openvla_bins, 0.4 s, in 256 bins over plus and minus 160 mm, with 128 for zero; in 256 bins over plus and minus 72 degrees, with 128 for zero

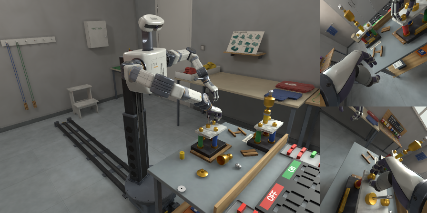R 341 95 1320, 14 89 44, 85 -33 40, 18, tips 16 32 123, 23 65 124, 6 65 124, -10 40 63, -21 39 57. L 388 -50 1575, 3 92 38, -68 -26 69, 35, tips 15 -22 124, 24 -72 125, 6 -72 126, -10 -40 66, -21 -39 60. Base. Camera 775, -3 -92 -38

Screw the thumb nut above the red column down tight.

128 129 128 128 114 122 84 125 100 138 130 140 132 128 139 133 128 128 131 128 128 130 128 128 128 128 128 128 93 128 128 128 128 128 128 128 128 128 128 128 128 128 128 128 128 128 128
